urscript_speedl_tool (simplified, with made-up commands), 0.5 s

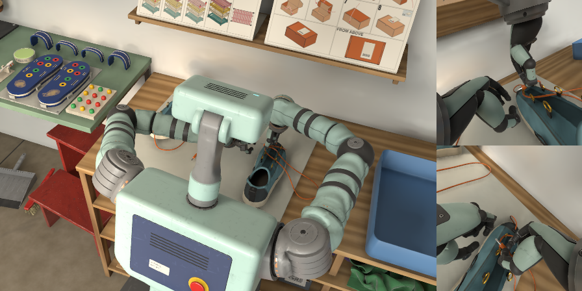R 220 1010 1038, -22 94 -27, 43 34 84, 0, tips 18 30 91, 16 44 91, 5 38 52. L 171 1025 1050, 50 87 3, -36 24 -90, 5, tips 14 -26 91, 15 -53 92, 6 -36 62. Base. Camera 1123, 4 70 72, 100 -5 0

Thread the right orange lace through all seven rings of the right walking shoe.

right: speedl(in_tool([-0.034, -0.003, 0.000, 0.01, -0.48, -0.01]), a=5)
right: rq_move(255)
right: set_thumb([0.000, 0.000, 0.000])
right: set_index([0.000, 0.000, 0.000])
right: set_middle([0.000, 0.000, 0.000])
left: speedl(in_tool([0.000, 0.000, 0.000, 0.00, 0.00, 0.00]), a=5)
left: rq_move(238)
left: set_thumb([0.000, 0.000, 0.000])
left: set_index([0.000, 0.000, 0.000])
left: set_middle([0.000, 0.000, 0.000])
set_base([0.000, 0.000, 0.000])
